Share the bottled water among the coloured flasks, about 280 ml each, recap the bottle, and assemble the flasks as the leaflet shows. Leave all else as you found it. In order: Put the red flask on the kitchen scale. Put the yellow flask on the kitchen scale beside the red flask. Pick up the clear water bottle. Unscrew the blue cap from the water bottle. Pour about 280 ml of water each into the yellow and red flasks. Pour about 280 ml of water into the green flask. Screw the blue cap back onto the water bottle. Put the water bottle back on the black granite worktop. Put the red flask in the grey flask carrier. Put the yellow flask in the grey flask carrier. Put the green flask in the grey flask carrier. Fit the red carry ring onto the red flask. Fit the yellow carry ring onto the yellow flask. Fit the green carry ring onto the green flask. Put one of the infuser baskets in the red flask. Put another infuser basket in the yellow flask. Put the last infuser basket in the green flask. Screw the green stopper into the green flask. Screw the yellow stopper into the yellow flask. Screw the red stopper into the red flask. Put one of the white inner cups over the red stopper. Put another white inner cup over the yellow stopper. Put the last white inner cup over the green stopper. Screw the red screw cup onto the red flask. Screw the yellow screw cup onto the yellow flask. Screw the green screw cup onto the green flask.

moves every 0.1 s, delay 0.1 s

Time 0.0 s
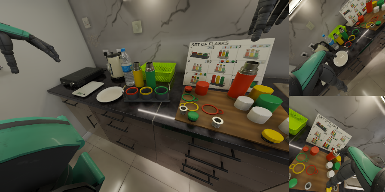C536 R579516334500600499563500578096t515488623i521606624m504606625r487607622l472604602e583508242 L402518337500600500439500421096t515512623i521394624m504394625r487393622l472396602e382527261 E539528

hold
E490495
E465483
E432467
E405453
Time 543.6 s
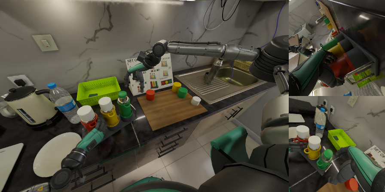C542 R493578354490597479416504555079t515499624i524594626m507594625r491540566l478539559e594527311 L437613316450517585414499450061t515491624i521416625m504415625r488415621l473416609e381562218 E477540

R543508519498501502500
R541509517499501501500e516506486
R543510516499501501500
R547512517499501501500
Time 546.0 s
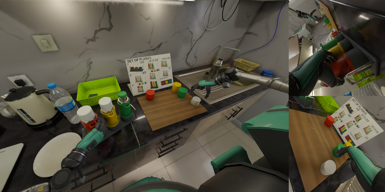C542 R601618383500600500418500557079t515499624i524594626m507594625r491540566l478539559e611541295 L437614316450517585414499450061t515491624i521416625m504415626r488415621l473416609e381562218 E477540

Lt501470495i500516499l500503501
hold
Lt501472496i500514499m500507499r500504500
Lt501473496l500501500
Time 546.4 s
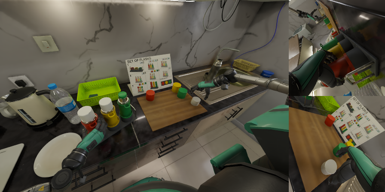C542 R601618383500600500418500557079t515499624i524594626m507594625r491540566l478539559e611541295 L437614317450517585414499450061t515492624i521416625m504415625r488415621l473416609e381563218 E477540

hold
Lt501474497i499513499
hold
hold
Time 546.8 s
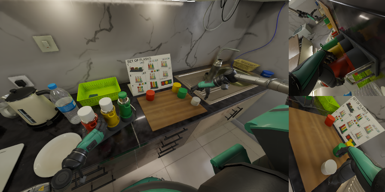C542 R601618383500600500418500557079t515499624i524594626m507594625r491540566l478539559e611541295 L437614316450517585414499450061t515492624i521416625m504415625r487415622l473416609e381562218 E477540

Lt501473496l499502500
Lt501471495i500515498
Lt502467494i500517498m500509499r500505500
Lt502465493i500518498l500503501
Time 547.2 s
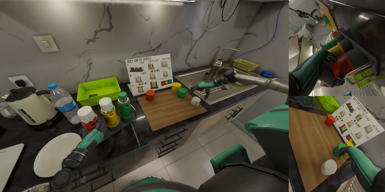C542 R601618383500600500418500557079t515499624i524594626m507594625r491540566l478539559e611541295 L437614316450517585414499450061t515492624i521416625m504415625r487415622l472416609e381562218 E477540

Ll500504501
Lt502467494i500517498l500503501
Lt501468495i500516499l500502500
Lt501470495i500515499m501508499
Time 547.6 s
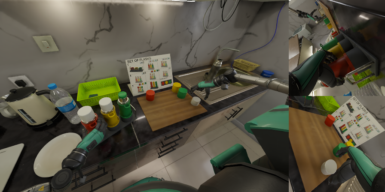C542 R601618383500600500418500557079t515499624i524594626m507594625r491540566l478539559e611541295 L437614316450517585414499450061t515491624i521416625m504415626r487415622l472416609e381562218 E477540

R500501500t500502500i500498500m500498500 Lt501473496i500513499m501507499r501504500l500501500
R500505500t500504500i500496500m500495500 Lt501475497l500502500
R500509499 Lm500506499
R500513499t500504500i500496500m500495500 Lr500503499
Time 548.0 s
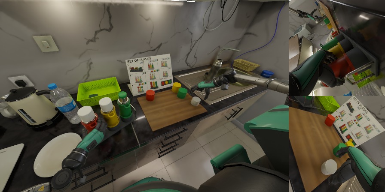C542 R601620383500600500418500557074t515502625i524591626m507591625r491540566l478539559e610542295 L437614317450517585414499450061t515492624i521416625m504415626r488415622l472416609e381562218 E477540

R500516499t500501500i499500500m500499500 Lt501473496m500507499l500503501
R499515500499500499500t500506500i499497500m500497500r500501499 Lt501469495i499515499m500508499r500504499
R499512500t500499500i499500500m499500500r499500500 Lt501465493i499517498r500505500
R500507499500500500500t500504500i500498500m500497500 Li499518498m500509499l500502500
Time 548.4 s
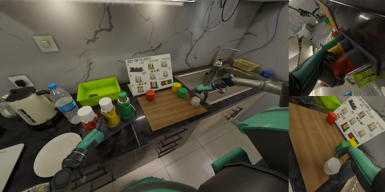C542 R601626383501600499418501557067t515506625i523588626m507587625r490540566l478539559e608544298 L437614316450517585414499450061t515492624i521416625m504415626r488415621l472416609e381562218 E477540

Rt501500500m500501500 Ll500501500
R500500500t500501500m501500500 Lt502466494i500517498
Rm500501500l501500501 Lt501468494l500502500
R500500500 Lt501470495i500516499m500508499
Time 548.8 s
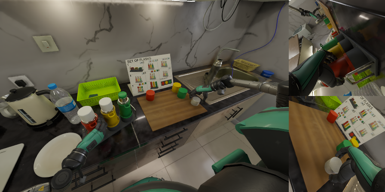C542 R601627383501600500418501557066t515507625i523587626m507587625r490540566l478539559e608544298 L437614316450517585414499450061t515491624i521416625m504415626r488415622l472416609e381562218 E477540

Lt501472496i500514499r500504500
Rt500502500i500498500m500497500 Lt501474496m500507499l500503501
R500500500t500508500i500492500m500495500 Li500513499
R500501500t500509500i500490500m500495500 Lt501475497
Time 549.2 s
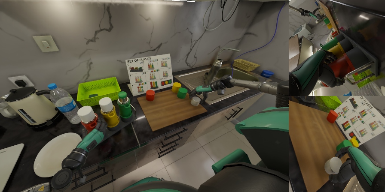C542 R601628382501600500418501557064t515507625i523586626m506586625r490540566l479539560e608544298 L437614316450517585414499450061t515492624i521416625m504415626r488415622l472416609e381562218 E477540

Rt500504500i500496500m500495500 Lt501474497l500501500
Rt500498500m500495500 Lt501473496i499514499
Rt500501500i500499500m500499500 Lt501471496
Rt501506499i500496499m500499499r500501498l500500499 Lt501469495i499516499m500508499l500502500
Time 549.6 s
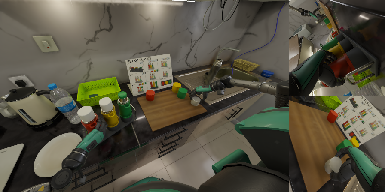C542 R601628383501600500418501557054t515511625i523581626m506580626r490540566l479539560e608544298 L437614316450517585414499450061t515492624i521416625m504415626r487415622l473416609e381562218 E477540

Rt501511499i500494499m500497499r501500497l500500497 Lt501467494i500517498m500509498
R499498500t501511499i500494499m500496499 Lr500505500
R495492498500499500500t500511499i499492500m500494499r500500497 Lt502466494l500503501
R488485496t500511499r500500497l501501498 Lt502467494
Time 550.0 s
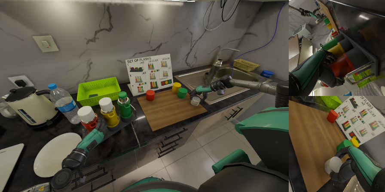C542 R601627382501600500418501557051t515514624i524580625m506580625r490540564l479539557e609544297 L437614316450517585414499450061t515492624i521416625m504415625r487415622l472416609e381562218 E477540

R474479493500498500500l501501498
R462476490500497500500t501512499r500500497l501501498 Lt501469495i500515499m500508499l500501500
R455475488500496500500r500500497l500500498
R453476488500496500500 Lt501470495m500507499
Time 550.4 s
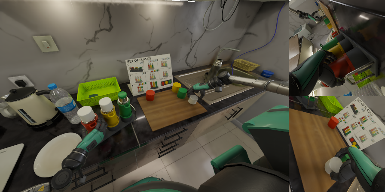C542 R588619379501600500416501554051t515514624i523579626m506579625r490540560l479540555e613540290 L437614316450517585414499450061t515492624i521416625m504416625r487415622l472416609e381562218 E477540

R452477487500495500500r500501497l500500498
R452477487500495501500
R452478487499496501500
R452478487499496500500r499501499l500501498
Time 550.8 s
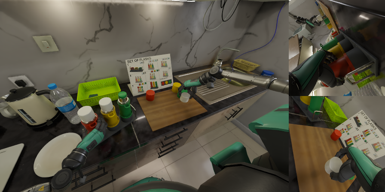C542 R568609374501600500412500548051t515514624i523579626m506579625r490541557l479540553e615539288 L437614317450517585414499450061t515492624i521416626m504415625r487415622l472416609e381562218 E477540

R451478487500496500500
R451478487500496501500
R452478487499495501500r500502499
R452478487500495500500
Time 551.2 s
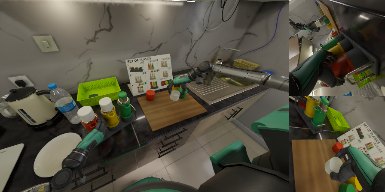C542 R547599368500600500410500543051t515514624i523579626m506579625r490542557l478541551e613538291 L437614316450517585414499450061t515492624i521416626m504415625r487415622l472416609e381562218 E477540

R452478487500496500500
R452477487500496501500e488492518 Le499500500
R452477487500496501500
R452477487500496500500
